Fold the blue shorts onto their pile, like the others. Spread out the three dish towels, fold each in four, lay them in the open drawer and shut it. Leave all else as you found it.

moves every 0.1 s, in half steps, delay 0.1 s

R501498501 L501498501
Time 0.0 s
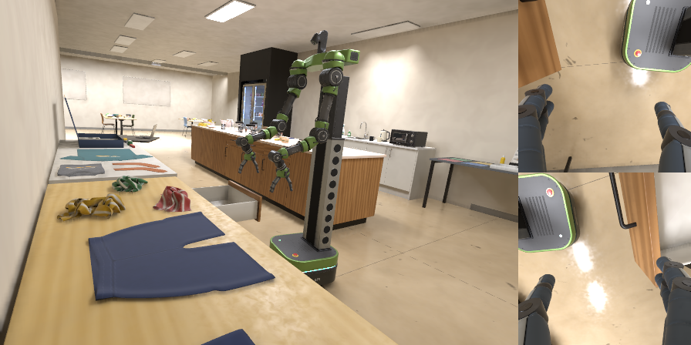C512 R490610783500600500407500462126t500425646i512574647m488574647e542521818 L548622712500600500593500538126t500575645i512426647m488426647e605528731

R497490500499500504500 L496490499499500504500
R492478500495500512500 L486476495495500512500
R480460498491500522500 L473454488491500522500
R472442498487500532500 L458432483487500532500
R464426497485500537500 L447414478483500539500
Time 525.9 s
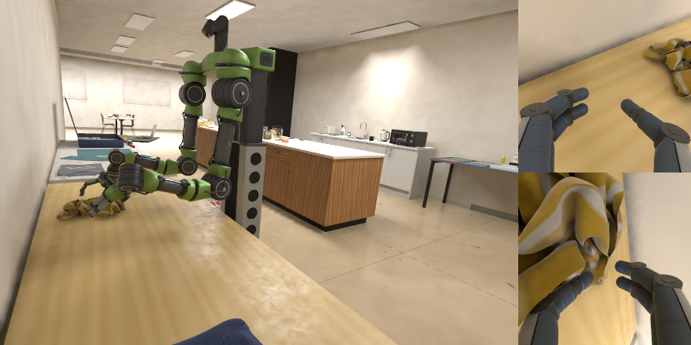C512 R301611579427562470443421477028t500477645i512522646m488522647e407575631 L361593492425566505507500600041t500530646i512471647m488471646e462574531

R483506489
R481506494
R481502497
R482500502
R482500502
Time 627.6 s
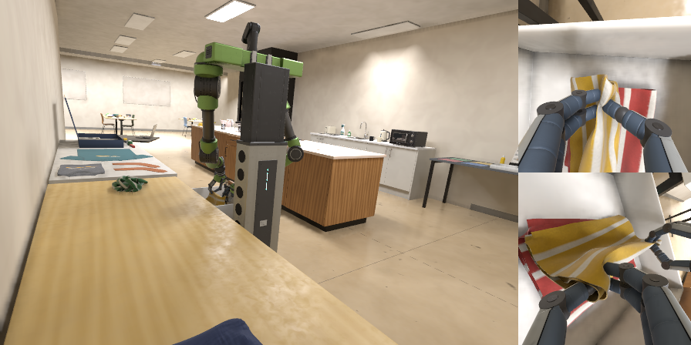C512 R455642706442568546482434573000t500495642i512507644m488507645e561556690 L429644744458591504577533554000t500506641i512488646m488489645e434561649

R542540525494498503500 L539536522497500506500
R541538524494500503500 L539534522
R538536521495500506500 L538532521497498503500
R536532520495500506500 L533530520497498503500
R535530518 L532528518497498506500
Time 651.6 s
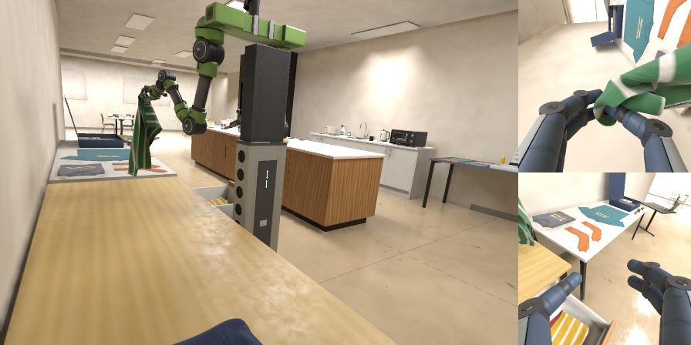C512 R450525757420539546539475589059t500462645i512537646m488537646e530521669 L324484702422514561497597475000t500507641i512491645m488491644e416522638

R488462522497508533500i500501500 L549442556482520538500t500482490
R485462522497506533500 L551442557479520538500
R485464522499506531500 L551442557480518536500
R488468519500506527500 L543450550482516532500
R491474516501506523500 L536460541486512525500
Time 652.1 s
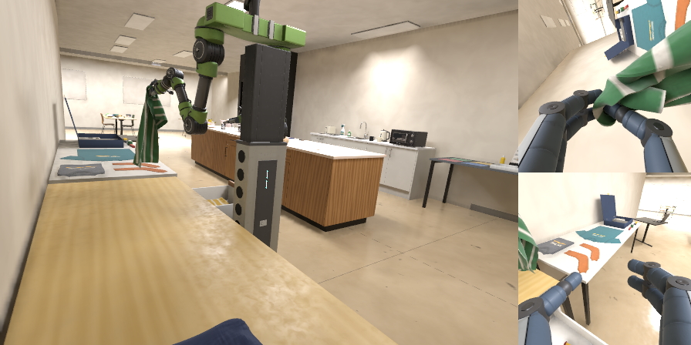C512 R447517763416521550548488587059t500462645i512538646m488537646e529522670 L333471714430503571467587464000t500506641i512491645m488491644e416521643

R495482509 L524474524491508516500
R497490503500502508500
L507492501499502504500
L503496497
hold
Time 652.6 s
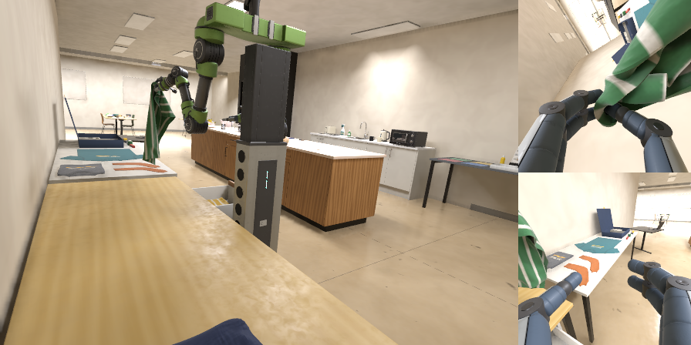C512 R446514765415514552551491586059t500462645i512538646m488537646e529522671 L337467719433500574458582461000t500506641i512491645m488491644e416520645

hold
hold
hold
hold
hold
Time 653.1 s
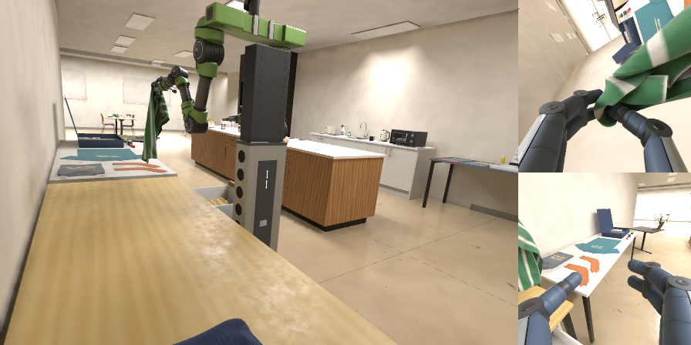C512 R446514765415514552551492586059t500462645i512538646m488537646e529522671 L337467719433500574457582462000t500506641i512491645m488491644e416521645

hold
hold
hold
hold
hold
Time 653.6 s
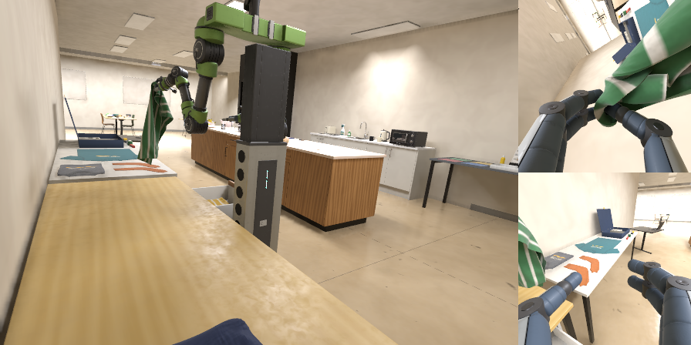C512 R446514765415514552551492586059t500462645i512538646m488537646e529522671 L337467719433500574457582462000t500506641i512491645m488491644e416521645

hold
hold
B498500503
B495500509
R503498497 B491500517
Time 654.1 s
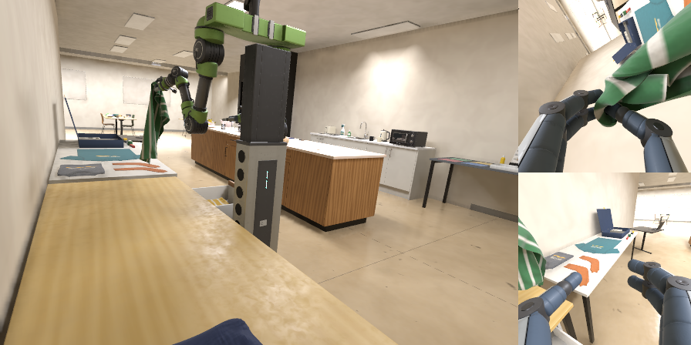C512 R446514764415514551551492586059t500462645i512538646m488537646e529522670 L337467718433500574458582461000t500506641i512491645m488491644e417521644

B487501524
B482501531
B478501538
B475500545
B472500551
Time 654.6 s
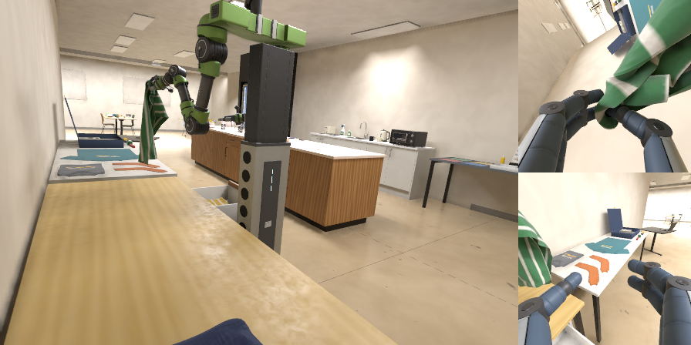C512 R439514754411514543542492590059t500462645i512538646m488537646e531522668 L335467698426500568461582458000t500506641i512491645m488491644e421521631

B469500557
B466500563
B463500568
B460500572
B458500576
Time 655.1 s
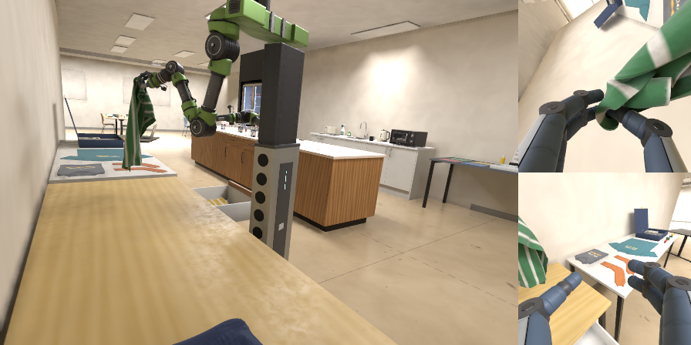C512 R427514728404514524523492597059t500462645i512538646m488537646e535522663 L337467652414500551471582451000t500506641i512491645m488491644e435521604

B456499580
B454499583
B452499586
B452499587
B452499588
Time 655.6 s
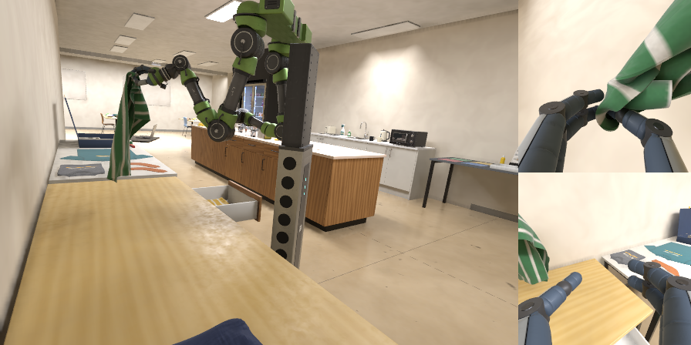C512 R420514689401514495494491599059t500462645i512538646m488537646e542522658 L356467590403500524486582444000t500506641i512491645m488491644e464521573

B451499589
B451499589
B452498588
B453499586
B453499584
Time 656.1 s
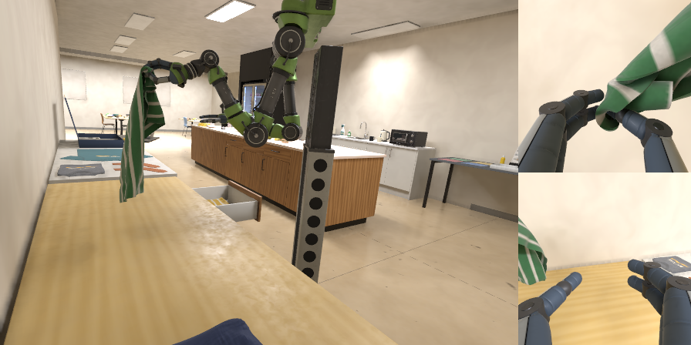C512 R426514646408514464463491593059t500462645i512538646m488537646e551522655 L396467532400500492504582443000t500506641i512491645m488491644e503521550

B455499582
L502498504500498500500 B457499579
B459500575
B461500570
B464500565
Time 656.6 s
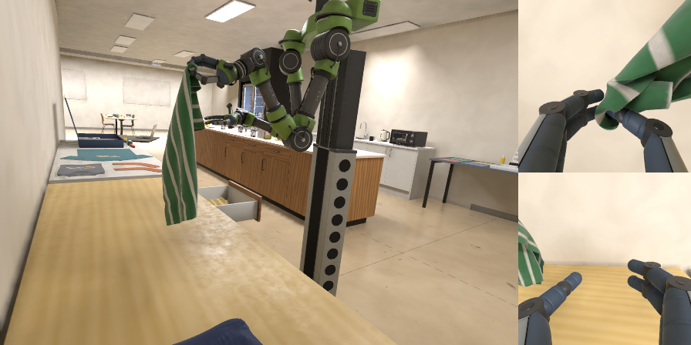C512 R443514611422514439438491578059t500462645i512538646m488537646e560522655 L447467493407500464521582447000t500506641i512491645m488491644e544520541

B467500560
B470500554
L500498503 B474500548
B477500542
B481501535
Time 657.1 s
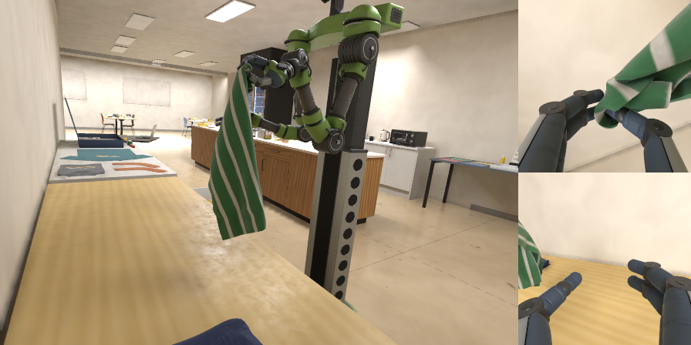C512 R461514589436514424423491563059t500462645i512538646m488537646e566522657 L490467474417500445532582452000t500506641i512491645m488491644e575520542

B485501528
B489501521
B493500514
B496500506
hold
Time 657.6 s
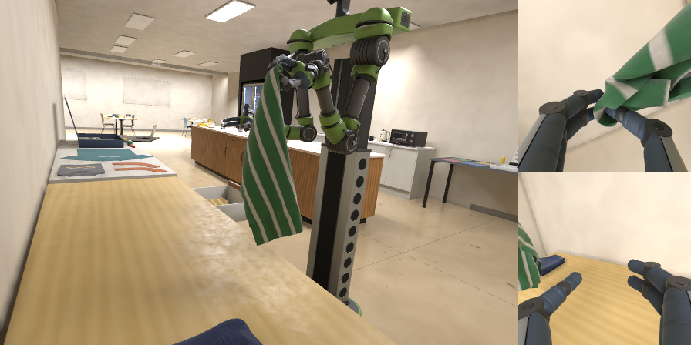C512 R471514580444514418417491556059t500462645i512538646m488537646e569522658 L511467469422500437536582456000t500506641i512491645m488491644e588520544

hold
hold
hold
hold
hold
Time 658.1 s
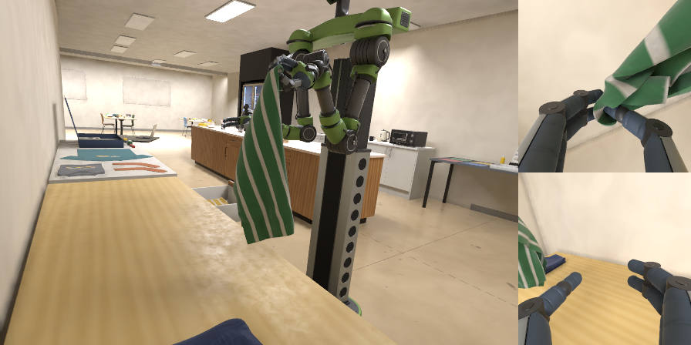C512 R470514580444514418417492556059t500462645i512538646m488537646e569522658 L510467469422500437536582456000t500506641i512491645m488491644e588520544

hold
hold
hold
hold
hold
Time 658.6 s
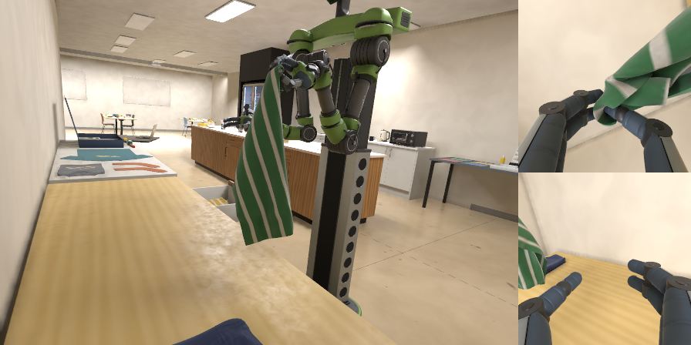C512 R471514580444514418417492556059t500462645i512538646m488537646e569522658 L510467469422500437536582456000t500506641i512491645m488491644e588520544

hold
hold
hold
hold
L492498514500502500500
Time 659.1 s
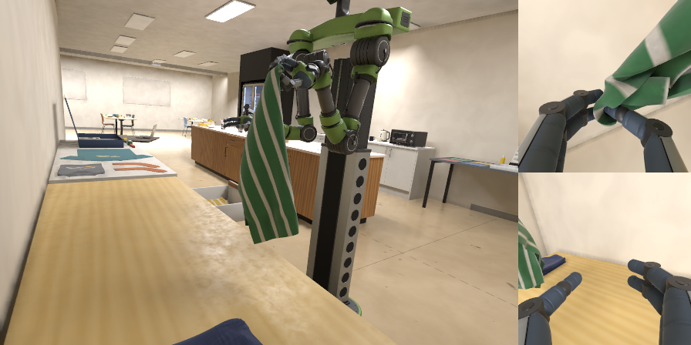C512 R471514580444514418417492556059t500462645i512538646m488537646e569522658 L510467469422500437536582456000t500506641i512491645m488491644e588520544

L479498529500506500500
L460498550500510500500
L445498566500512500500
L434500578500514500500
L430500582500514500500
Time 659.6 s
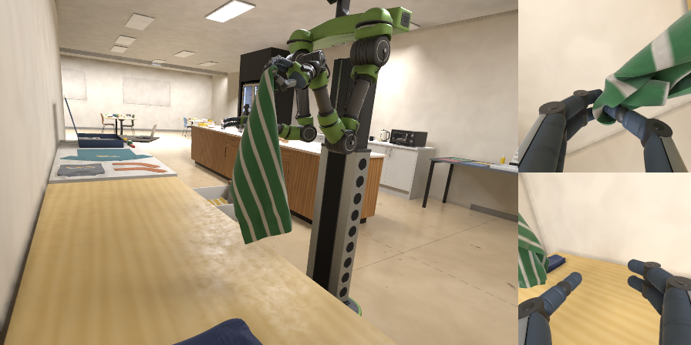C512 R471514580444514418417492556059t500462645i512538646m488537646e569522658 L505467475420500440534582454000t500506641i512491645m488491644e587520545

L429500584500516500500
L429498584500516500500
L429498584500516500500
L429498584499516501500
L429498584499516501500
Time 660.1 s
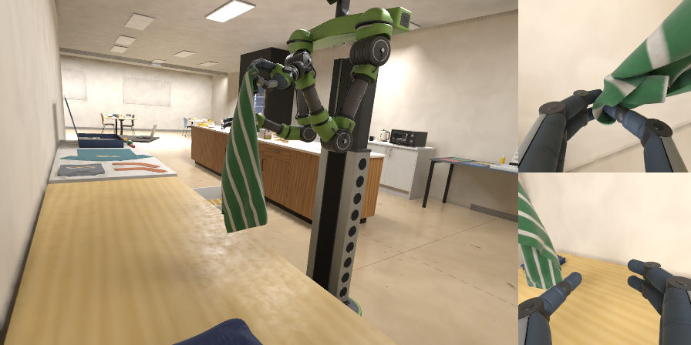C512 R470514580444514418417492556059t500462645i512538646m488537646e569522658 L491467491414500448530582451000t500506641i512491645m488491644e583520549

L431498584500516500500
L431500584500516500500
L431498581500516500500
L441500571500514500500
L453498557500512500500
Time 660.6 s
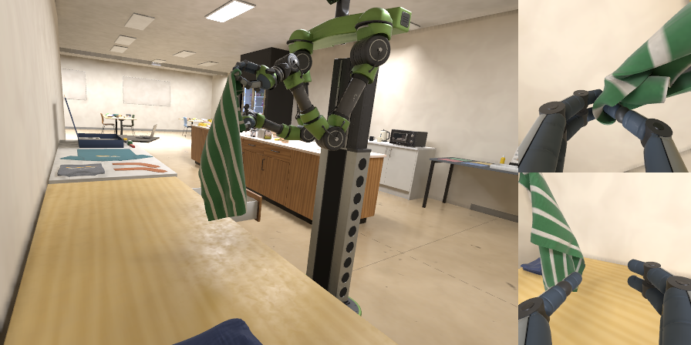C512 R470514580444514418417492556059t500462645i512538646m488537646e569522658 L476467508410500457525582448000t500506641i512491645m488491644e577518553

L472498537
hold
hold
hold
hold
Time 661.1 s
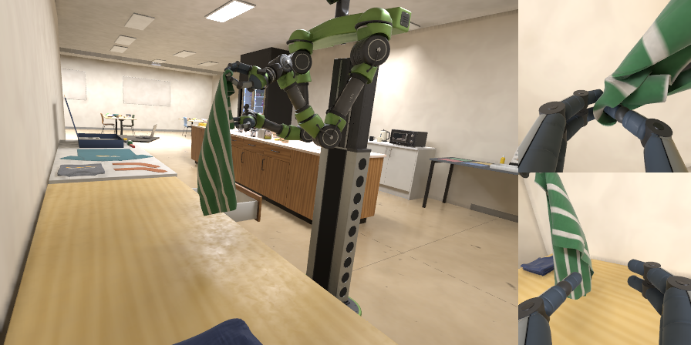C512 R470514580444514418417492556059t500462645i512538646m488537646e569522658 L470467515408500462522582447000t500506641i512491645m488491644e574517555

hold
hold
hold
hold
hold
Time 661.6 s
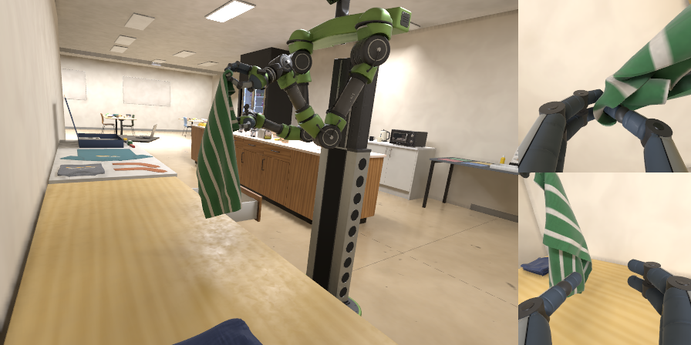C512 R470514580444514418417492556059t500462645i512538646m488537646e569522658 L470467515407500462522582447000t500506641i512491645m488491644e574517555

hold
hold
hold
hold
hold
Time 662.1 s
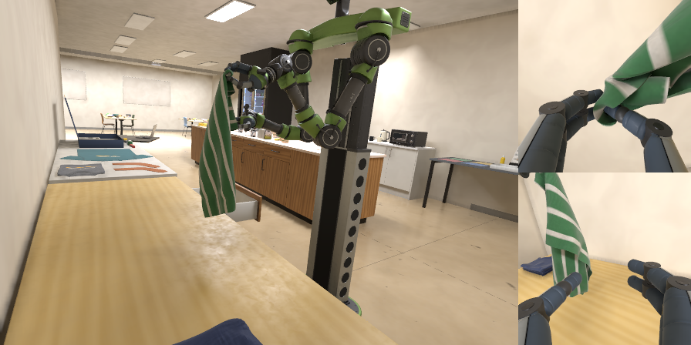C512 R470514580444514418417492556059t500462645i512538646m488537646e569522658 L470467515407500462522582447000t500506641i512491645m488491644e574517555

hold
hold
hold
hold
hold
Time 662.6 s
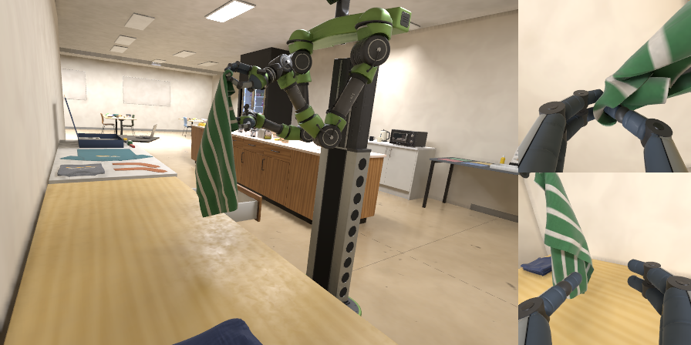C512 R470514580444514418417492556059t500462645i512538646m488537646e569522658 L470467515407500462522582447000t500506641i512491645m488491644e574517555

hold
hold
hold
hold
hold
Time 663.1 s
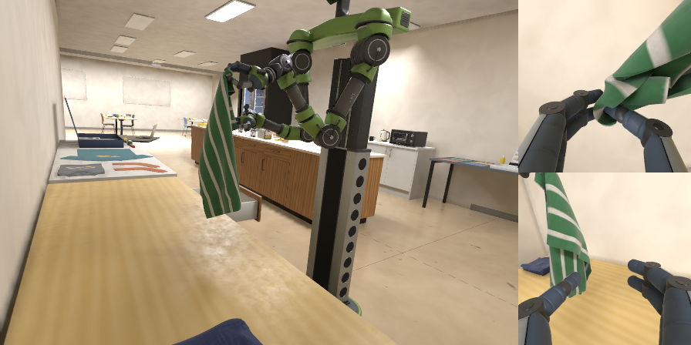C512 R470514580444514418417492556059t500462645i512538646m488537646e569522658 L470467515407500462522582447000t500506641i512491645m488491644e574517555

hold
hold
hold
hold
hold
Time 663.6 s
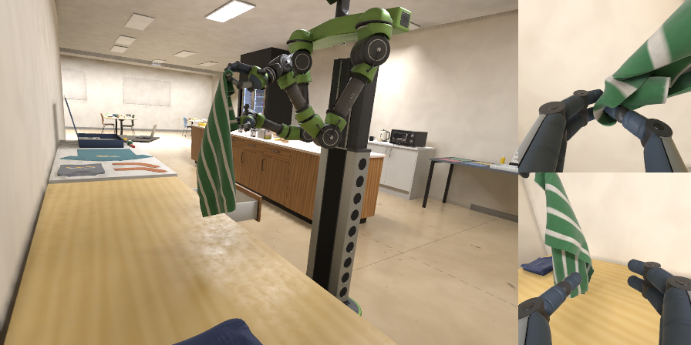C512 R470514580444514418417492556059t500462645i512538646m488537646e569522658 L470467515407500462522582447000t500506641i512491645m488491644e574517555

hold
hold
hold
hold
hold
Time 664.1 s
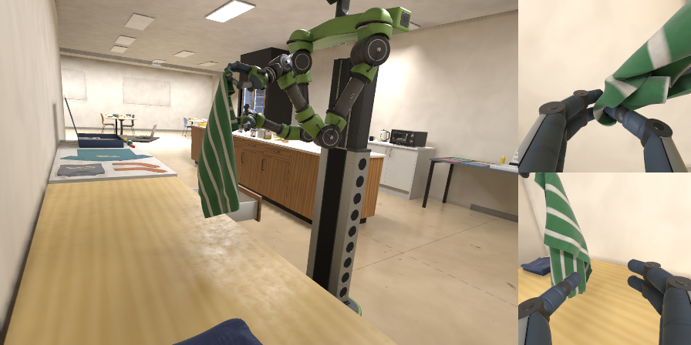C512 R470514580444514418417492556059t500462645i512538646m488537646e569522658 L470467515407500462522582447000t500506641i512491645m488491644e574517555

hold
hold
hold
hold
hold
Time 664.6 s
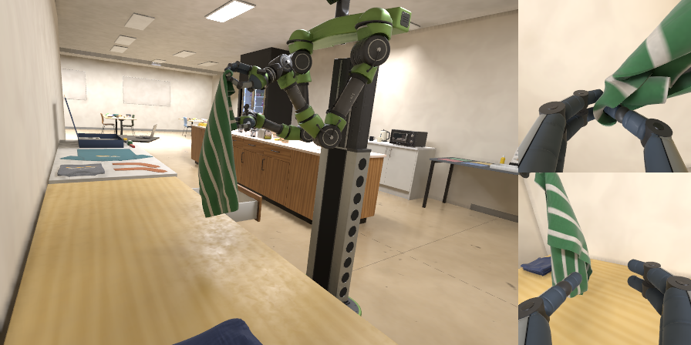C512 R470514580444514418417492556059t500462645i512538646m488537646e569522658 L470467515407500462522582447000t500506641i512491645m488491644e574517555

hold
hold
hold
hold
hold
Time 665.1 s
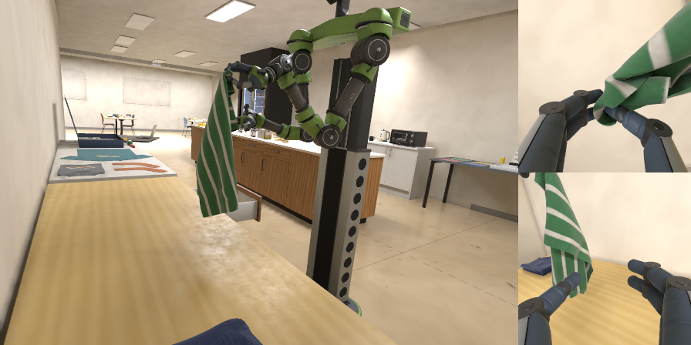C512 R470514580444514418417492556059t500462645i512538646m488537646e569522658 L470467515407500462522582447000t500506641i512491645m488491644e574517555

hold
hold
hold
hold
hold
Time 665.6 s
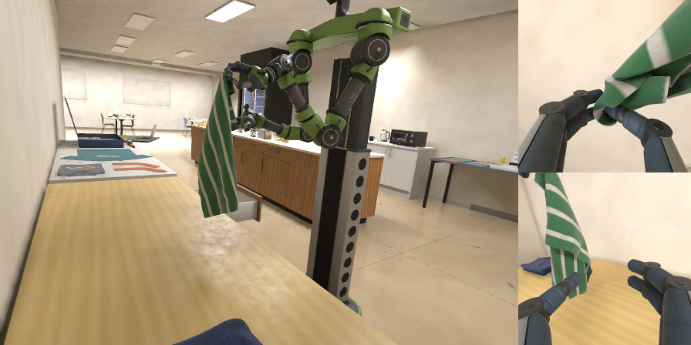C512 R470514580444514418417492556059t500462645i512538646m488537646e569522658 L470467515407500462522582447000t500506641i512491645m488491644e574517555

hold
hold
hold
hold
hold
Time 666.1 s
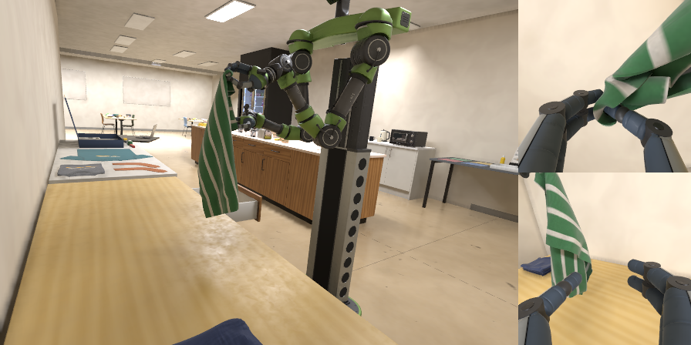C512 R470514580444514418417492556059t500462645i512538646m488537646e569522658 L470467515407500462522582447000t500506641i512491645m488491644e574517555

hold
hold
hold
hold
hold
